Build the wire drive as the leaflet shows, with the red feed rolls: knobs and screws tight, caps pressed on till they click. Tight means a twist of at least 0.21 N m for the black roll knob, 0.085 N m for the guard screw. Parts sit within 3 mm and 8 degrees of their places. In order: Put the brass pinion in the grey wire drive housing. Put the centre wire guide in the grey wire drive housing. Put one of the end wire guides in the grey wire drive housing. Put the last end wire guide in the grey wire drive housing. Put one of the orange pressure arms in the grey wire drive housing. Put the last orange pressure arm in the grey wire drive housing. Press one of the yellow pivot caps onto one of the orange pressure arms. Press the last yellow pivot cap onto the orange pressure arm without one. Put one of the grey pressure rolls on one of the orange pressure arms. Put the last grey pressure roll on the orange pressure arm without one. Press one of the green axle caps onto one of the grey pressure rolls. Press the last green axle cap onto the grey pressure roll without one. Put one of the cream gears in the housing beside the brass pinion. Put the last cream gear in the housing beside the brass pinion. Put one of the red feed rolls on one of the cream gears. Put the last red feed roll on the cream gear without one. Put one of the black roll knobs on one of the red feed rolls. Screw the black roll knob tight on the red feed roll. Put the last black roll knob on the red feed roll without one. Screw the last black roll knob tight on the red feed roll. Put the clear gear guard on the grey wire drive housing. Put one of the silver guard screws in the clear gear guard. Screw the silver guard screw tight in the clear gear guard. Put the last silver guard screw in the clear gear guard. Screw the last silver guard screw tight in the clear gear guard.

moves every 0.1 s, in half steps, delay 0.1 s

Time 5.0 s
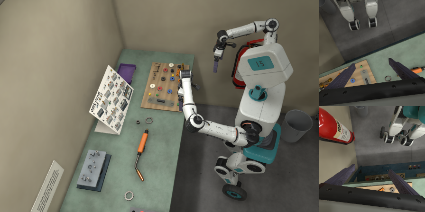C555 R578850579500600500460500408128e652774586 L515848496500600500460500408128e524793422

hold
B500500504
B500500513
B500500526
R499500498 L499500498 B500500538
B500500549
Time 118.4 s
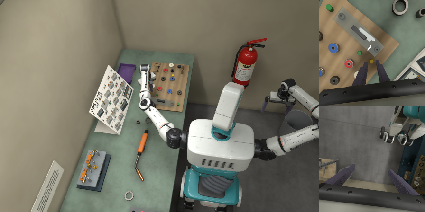C555 R653850473500600500401500516128e678774403 L449895554500600500419500441031e455832479

L503524501
L500514500
hold
hold
hold
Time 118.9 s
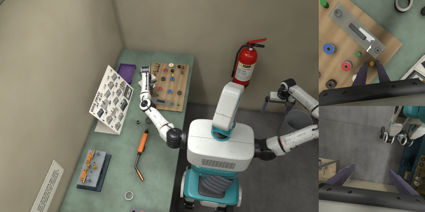C555 R653850473500600500401500516128e678774403 L449898554500600500419500442031e455833479

L500498500500500500469
hold
L500500500
hold
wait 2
L499486498
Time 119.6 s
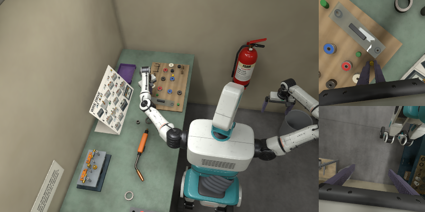C555 R653850473500600500401500516128e678774403 L449898554500600500419500442016e455833479

L497462493
L484448472500496500500
L464450435500490500500e423492442
L447462408499488498500e406492417
L440474394497486499500e412488405
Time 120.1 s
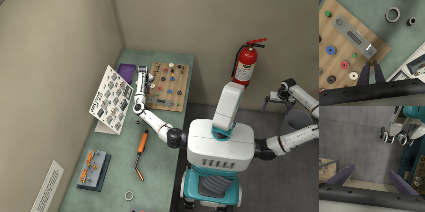C555 R653850473500600500401500516128e678774403 L441887542499600501423500437016e440831466

L439480387497484499500
L438480386498486496500
L436480386498486496500
L437480388497484499500
L439480387497484499500
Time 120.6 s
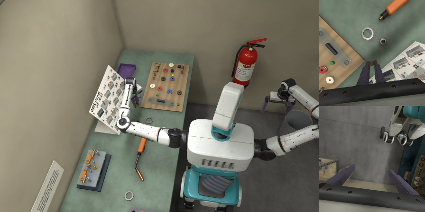C555 R653850473500600500401500516128e678774403 L424881511499600501432500426016e422820435

L439480387499486498500
L437480388499486498500e496434395
L437480388499486498500e506448402
L437480388499486498500
L437480388497484499500
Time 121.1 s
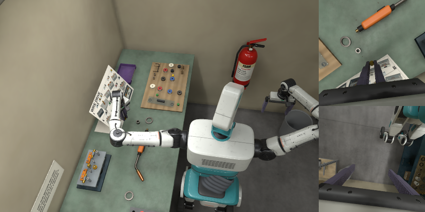C555 R653850473500600500401500516128e678774403 L407875479500600501443501418016e422803405

L438480390498484501500
L438480390498486501500
L437480388498486501500
L437480388500486500500
L436480391500486500500e523500447
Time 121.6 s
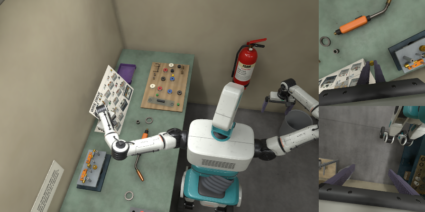C555 R653850473500600500401500516128e678774403 L389870448500600501456501410016e430796384

L438480390497486499500
L437480388498484501500
L437480388498484501500
L438480390498486501500
L436480391498486501500
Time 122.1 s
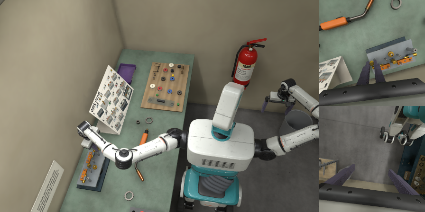C555 R653850473500600500401500516128e678773403 L370864414500600501470501405016e434797375

L436480391498486501500
L438480390498486501500
L442488399496486502500
L448502416496488502500
L454514429496490502500
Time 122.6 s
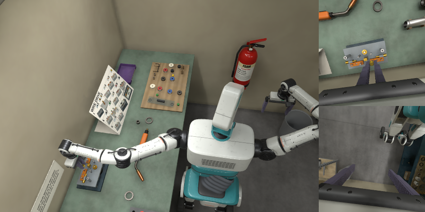C555 R653850473500600500401500516128e678773403 L356861388501600501482501402016e430801381

L470546452499492503500
L485580478
L492576493496500502500
L496550500
L498524501
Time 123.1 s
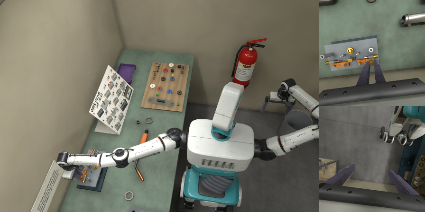C555 R653850473500600500401500516128e678773403 L352876381500600500485500401016e427811383

hold
hold
hold
L501500502
L499502503
L498508501
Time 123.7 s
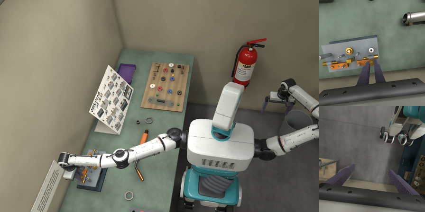C555 R653850473500600500401500516128e678773403 L351878381500600500485500401016e427811383

L500512500
L500514500
L500516500
L501518502
L500516500
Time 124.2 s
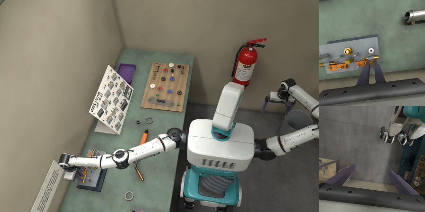C555 R653850473500600500401500516128e678773403 L352881381499600500485500401016e427813382

L500516500
hold
hold
L500506500
L500498500
L500496500
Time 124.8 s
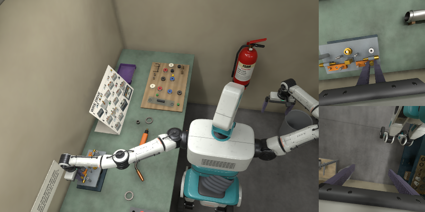C555 R653850473500600500401500516128e678773403 L352881381500600500485500401016e427813382

hold
hold
L500496500500500500515
L500496500500500500512
hold
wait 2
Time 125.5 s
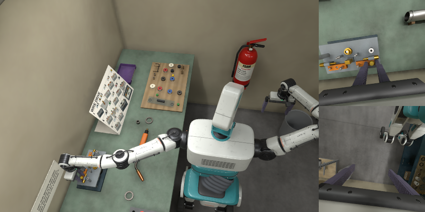C555 R653850473500600500401500516128e678773403 L352880381500600500485500401031e427813382

hold
L500488500
L500466500
L500454500
L500454500
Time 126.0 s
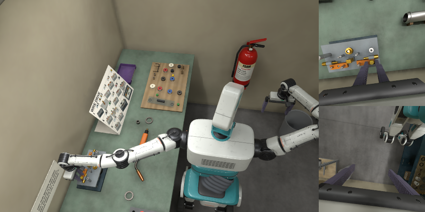C555 R653850473500600500401500516128e678773403 L352874381500600500485500401028e427810383

L501466502
hold
L500498500
hold
hold
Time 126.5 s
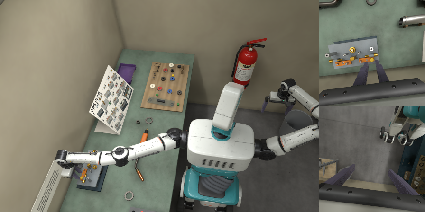C555 R653850473500600500401500516128e678773403 L352869381500600500485500401028e427808384

B504500500
B515500500
B530500499
B544500498
B552500498
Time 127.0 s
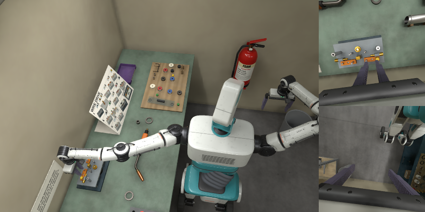C555 R656850488500600500401500517128e680773415 L354869397500600500484500401028e429808396

B555500498
B553500498
B547500499
B536500499
B521500499
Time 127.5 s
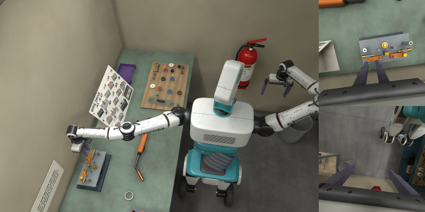C555 R660851512500600500402500517128e685773441 L358869423500600499484499401028e433808424

hold
hold
hold
hold
hold
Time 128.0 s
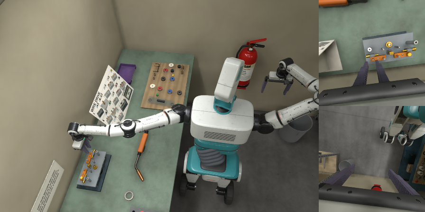C555 R660850512500600500402500517128e685773442 L358869423500600500484500401028e433808425

hold
hold
L515502522500504500500
L534504546500510500500
L553504565500514500500
L564506580502516499500
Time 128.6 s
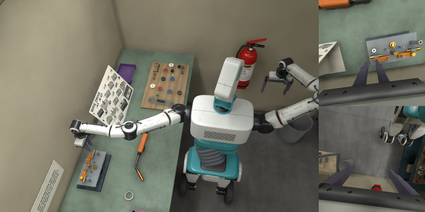C555 R660850513500600500402500517128e685773442 L363870430499600499479499402028e439806416

L572508591502520499500
L578510600502522499500
L580510603501520497500e509488491
L580510603501520497500
L578510604502522499500
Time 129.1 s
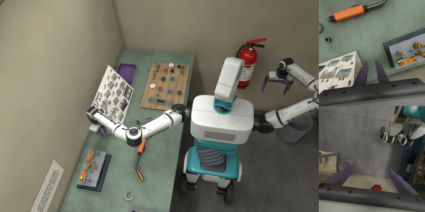C555 R661850513500600500402500517128e685773442 L384873457499600499461499408028e443803411

L578508604502522499500
L580508603501522497500
L580510603501522497500
L580510603501522497500
L580510603501522497500e468512556
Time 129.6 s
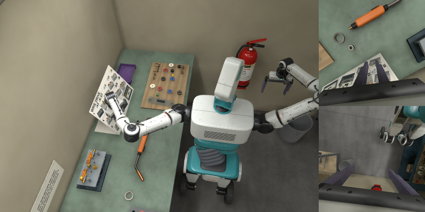C555 R660850513500600500402500517128e685773442 L406875486499600499442499418028e437802420

L579510601502522499500
L578510602502522499500
L578510602502520499500
L579510601502520499500
L578510602502522499500
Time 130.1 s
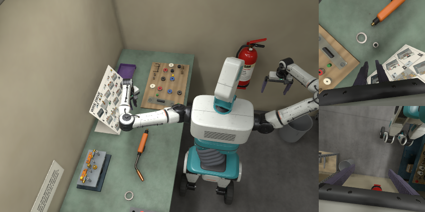C555 R660850513500600500402500517128e685773442 L428878514499600500427499432028e429807442

L578510602502522499500
L579510601500522500500
L578510602500522500500
L578510602502522499500
L579510601502522499500
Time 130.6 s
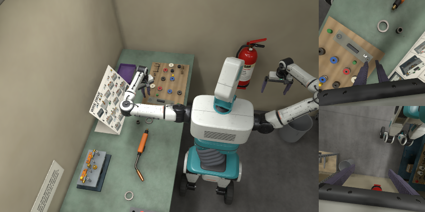C555 R660850513500600500402500517128e685773442 L450881543500600499414499449028e429819475

L579510601502522499500e542542611
L579510601502520499500e554532609
L578508602503520501500e566526606
L578510602503522501500e575516601
L578510602503522501500
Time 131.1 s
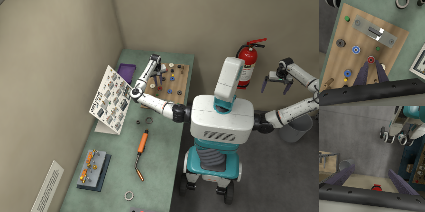C555 R660850513500600500402500517128e685773442 L472883572501600499405500468028e446828506

L578508602503522501500
L575510597503520501500
L568512591503520501500
L547524568503514501500
L526538539503508501500
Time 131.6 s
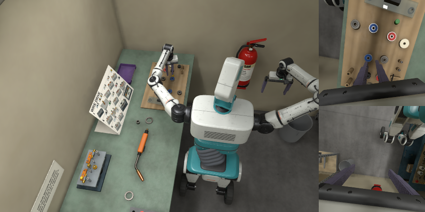C555 R661850513500600500402500517128e685773442 L493887598501600499401500487028e475827527

L509532518
hold
L497502504
hold
hold
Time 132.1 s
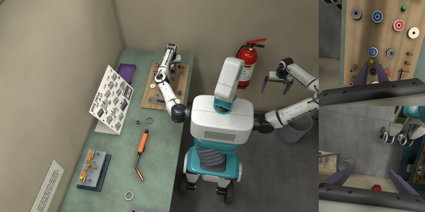C555 R661850513500600500402500517128e685773442 L495892601500600500401500489028e478829528

L500510500
L501524502
L499530503
L501528502
L500518500
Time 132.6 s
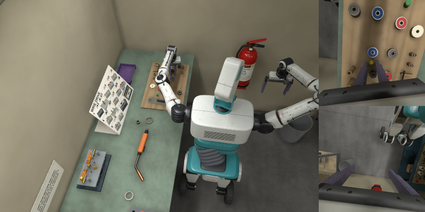C555 R660850513500600500402500517128e685773442 L495898601500600500401500489028e479831528

L500506500
hold
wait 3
L501500497
hold
hold
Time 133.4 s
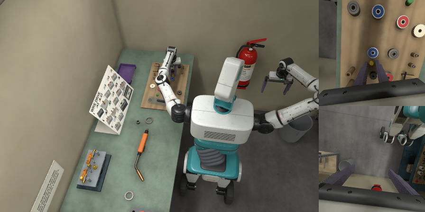C555 R661850513500600500402500517128e685773442 L495898601500600500401500489028e478832528

hold
L500500500500500500472
hold
hold
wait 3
L496492497
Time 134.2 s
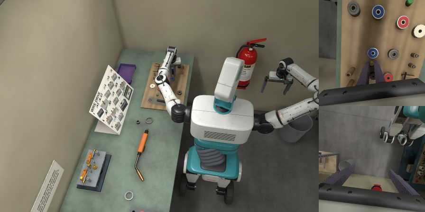C555 R660850513500600500402500517128e685773442 L495898601500600500401500489016e478832528

L493470490
L481456476500496500500
L458462447500488500500e416488461
L438474419499482498500e392498440
L428484404499480498500e390502423
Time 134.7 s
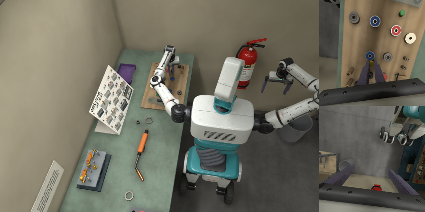C555 R661850513500600500402500517128e685773442 L486890590500600501402500481016e460830519

L422488398497478499500
L422490396497478499500
L420490397496478497500
L420490397496478497500
L421488399497478499500
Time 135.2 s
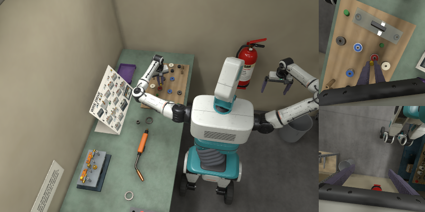C555 R660850513500600500402500517128e685773442 L464886561500600501408501461016e435826492

L422488398498478501500
L422488398497478499500
L420488397497480499500
L420488397499480498500e489450383
L421488399499478498500
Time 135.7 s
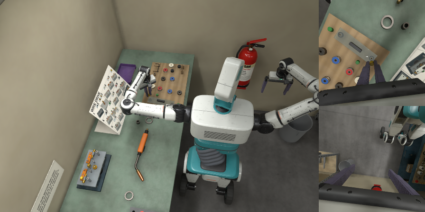C555 R660850513500600500402500517128e685773442 L442883533500600501417501444016e427812459

L422490400500478500500
L422490398498478501500
L422488398498478501500e524472410
L421488399498480501500e529480414
L421488399498480501500e532482424
